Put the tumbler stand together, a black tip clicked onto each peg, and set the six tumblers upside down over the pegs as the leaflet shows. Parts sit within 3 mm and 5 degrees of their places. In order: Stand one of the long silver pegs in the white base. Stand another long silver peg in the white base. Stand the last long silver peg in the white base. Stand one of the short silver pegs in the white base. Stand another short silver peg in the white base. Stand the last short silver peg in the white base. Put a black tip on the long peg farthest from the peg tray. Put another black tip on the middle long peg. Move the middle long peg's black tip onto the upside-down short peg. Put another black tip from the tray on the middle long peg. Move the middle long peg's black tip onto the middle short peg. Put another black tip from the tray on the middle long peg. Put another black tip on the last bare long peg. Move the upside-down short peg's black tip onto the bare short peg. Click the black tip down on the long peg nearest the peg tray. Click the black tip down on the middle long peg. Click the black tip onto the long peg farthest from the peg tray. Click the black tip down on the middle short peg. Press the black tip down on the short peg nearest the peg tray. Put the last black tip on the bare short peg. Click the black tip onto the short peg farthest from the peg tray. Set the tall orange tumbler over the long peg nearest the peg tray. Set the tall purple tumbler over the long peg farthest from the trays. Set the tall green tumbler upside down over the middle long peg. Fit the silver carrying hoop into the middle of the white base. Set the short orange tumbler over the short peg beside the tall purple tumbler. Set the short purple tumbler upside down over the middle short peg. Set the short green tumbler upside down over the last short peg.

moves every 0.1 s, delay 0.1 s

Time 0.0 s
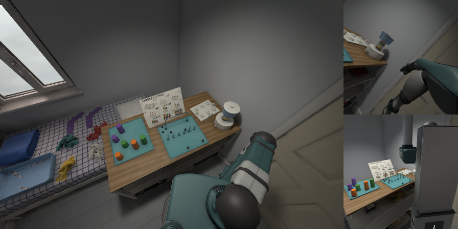C552 R594729306531588536564453561096t515488623i523605624m506606625e606633312

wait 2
Ri501500500
Ri502500500m501500500
Rm502500500
Rm502500500
hold
Ri501500500
hold
Rt500501500i500499500m500499500
R496498504500498500500t500511501i500485501m500488500
R490495509499494500500t500512501i500485501
R482491517498489501500t500515501i500487500m500488500
R474488526498485502500t500513500i500496500m500488500
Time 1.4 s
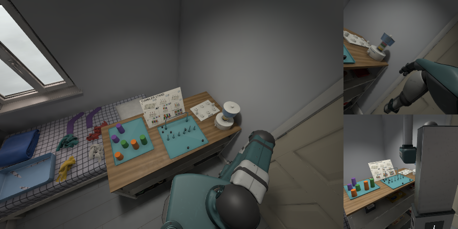C552 R592728308529588537561453564083t515497624i524593626m506597625e603632315

R469485531497483502500t500506500i500495500m500490500
R467484532496482502500t500505500i500495500m500495500
R465484533496482502500t500504500i500498500
R463484534495482502500t500514499i500495500m500495499
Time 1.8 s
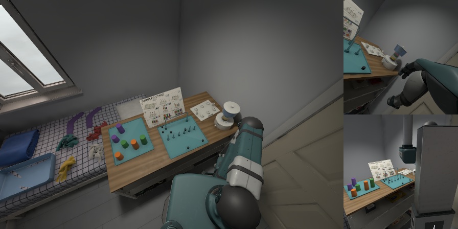C552 R580723320518591538545458579064t515507624i524586625m506586625e588620327

R462483535494482502500t500505500i500497500m500496500
R462482536494483502500t500497500i500499500m500499500
R462482537494484502500
R461483537493485501500t500495500
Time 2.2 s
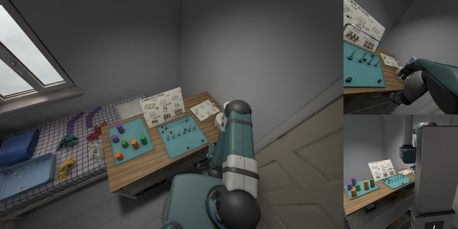C552 R564716335506594534524466591053t515514624i524583625m506582625e568600334

R461483536493486501500
R461482537493487501500
R462482537493488500500
R461482538493489500500
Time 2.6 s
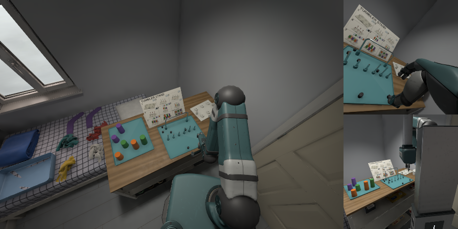C552 R548709350500597524505476597059t515509624i524584625m506584625e551579330

R461482537493490500500
R462482537493491499500
R462482537493492499500
R461482537493492499500
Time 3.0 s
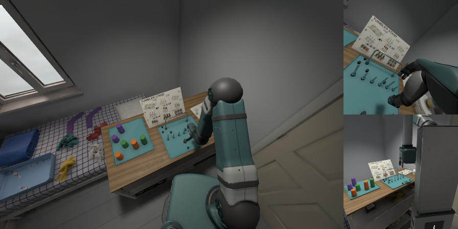C552 R530701368498599513488487599059t515509624i524584625m506584625e539564320

R462482537494493499500
R462482538495493499500
R464483536496494499500
R465484534496495499500
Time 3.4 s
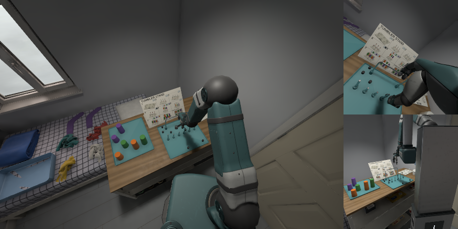C552 R516694382499600505479495598059t515509624i524584625m506584625e534562318

R471487527497496499500
R480490519499497500500
R488494511
R494497506500499500500
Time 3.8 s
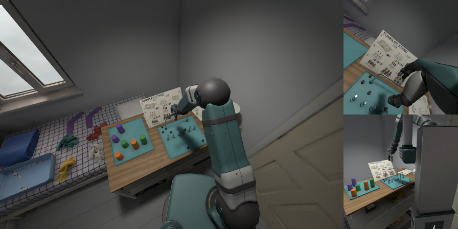C552 R504689393500600500473500596059t515509624i524584625m506584625e530564318

R497499502
R499500501
hold
hold
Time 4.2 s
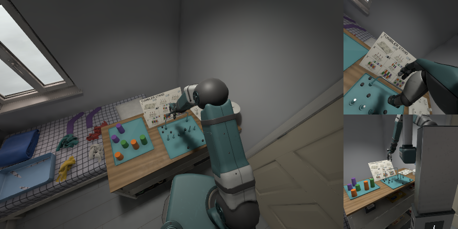C552 R502688395500600500472500596059t515509624i524584625m506584625e529564318

hold
B495500494
B483500480
R501499499 B467501461
B454502446
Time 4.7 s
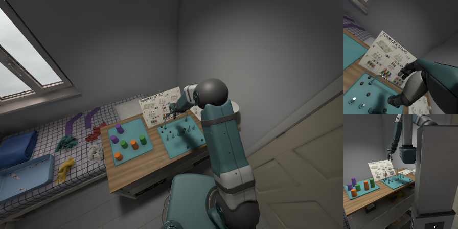C553 R503688394500600499472501596059t515509624i524584625m506584625e529564317

R501497496 B450503441
B452502444
B461502455
B475501472
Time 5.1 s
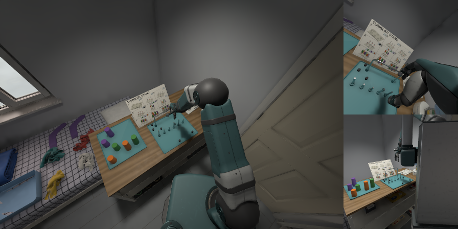C552 R503687396500600500472500596059t515509624i524584625m506584625e529564319

hold
R500501502
hold
hold
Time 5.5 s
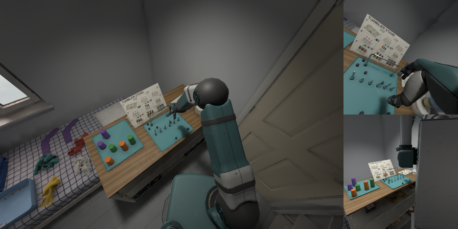C552 R503688395500600500472500596059t515509624i524584625m506584625e529564319

R500499498
hold
hold
hold
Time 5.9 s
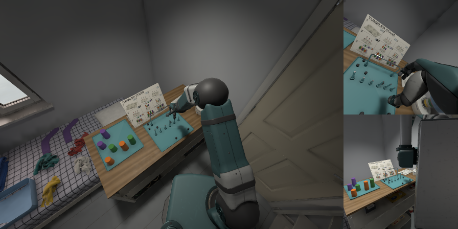C552 R502688395500600500472500596059t515509624i524584625m506584625e529564318

B505500496
B515500487
B528499475
R502502504 B540499463
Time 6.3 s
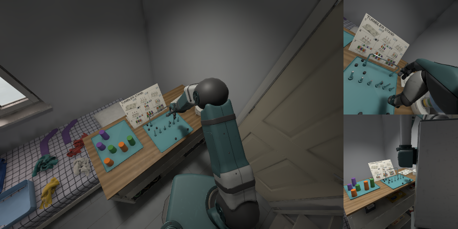C552 R503687396500600500472500596059t515509624i524584625m506584625e531564322

B551498455
B558497449
R501500500 B563497444
B565497444
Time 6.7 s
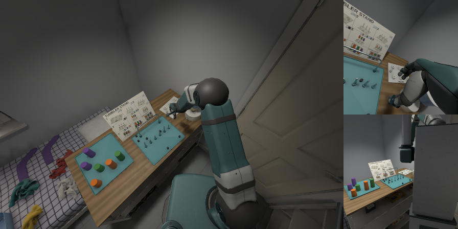C552 R503688395500600500472500596059t515509624i524584625m506584625e532564322

B563497445
B559497448
B554497454
B545498463
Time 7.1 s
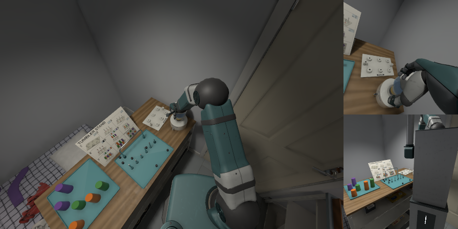C552 R503688395500600500472500596059t515509624i524584625m506584625e529564318

R500499499 B533499473
B520499483
R498498497 B508499493
R499498497
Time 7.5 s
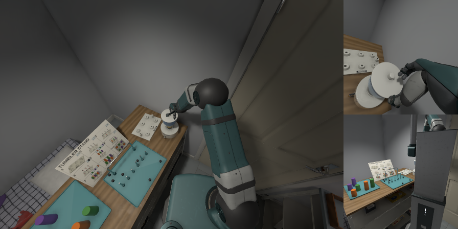C553 R502688394500600499472501596059t515509624i524584625m506584625e529564317

hold
hold
hold
R494500509500499500500 B500500500
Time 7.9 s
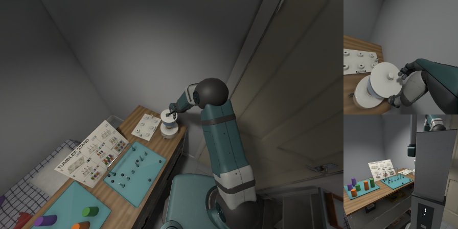C552 R502688395500600500472500596059t515509624i524584625m506584625e529564318

R486499519
R479499531500498500500
R473500540500498500500
R471500542500497500500
